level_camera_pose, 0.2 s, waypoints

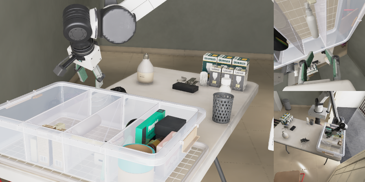R -128 352 1150, 8 79 60, -87 -24 43, 44. Base. Camera 538, 1 31 95, 100 -3 0
R468588537508579560413476543044 B500500500

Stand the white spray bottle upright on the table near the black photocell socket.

R466590533508580560413476543044
